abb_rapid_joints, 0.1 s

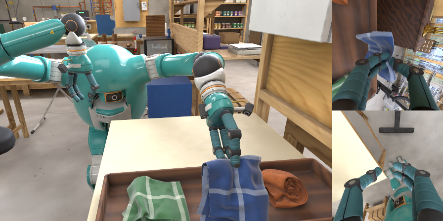R joints 137 56 -60 111 116 -105 -148, 407 -61 945, 0 1 -100, -50 -86 0, 25, tips 0 -22 145, 12 20 147, -12 21 147. L joints 128 60 -78 56 -107 49 30, 861 276 947, 81 -3 -59, 59 -2 81, 0, tips 0 9 145, 12 -3 146, -12 -4 146. Torso joints 269. Base. Camera 1220 83 1219, -91 16 -39, 18 98 -1
T_ROB_R: MoveAbsJ [137.0,56.0,-60.3,111.4,116.4,-105.4,-147.5], vmax, fine, tool0;
T_ROB_R: g_MoveTo 25.3;
T_ROB_R: Set_thumb [0.0,-21.8,145.3];
T_ROB_R: Set_index [11.5,20.4,146.5];
T_ROB_R: Set_middle [-11.5,20.8,146.6];
T_ROB_L: MoveAbsJ [127.7,60.4,-78.1,55.7,-106.5,49.3,30.1], vmax, fine, tool0;
T_ROB_L: g_MoveTo 0.0;
T_ROB_L: Set_thumb [0.0,9.0,144.9];
T_ROB_L: Set_index [11.5,-3.2,145.8];
T_ROB_L: Set_middle [-11.5,-3.7,145.9];
Set_torso [269.2];
Set_base [0.0,0.0,0.0];

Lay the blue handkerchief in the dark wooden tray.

T_ROB_R: g_MoveTo 25.5;
T_ROB_R: Set_thumb [0.0,-22.5,145.5];
T_ROB_R: Set_index [11.5,20.9,146.3];
T_ROB_R: Set_middle [-11.5,21.1,146.9];
T_ROB_L: MoveAbsJ [126.5,62.2,-78.7,59.8,-106.8,50.8,32.1], vmax, fine, tool0;
T_ROB_L: g_MoveTo 0.5;
T_ROB_L: Set_thumb [0.0,-2.2,139.6];
T_ROB_L: Set_index [11.5,5.0,142.0];
T_ROB_L: Set_middle [-11.5,4.1,141.8];
Set_base [-0.2,0.1,0.0];
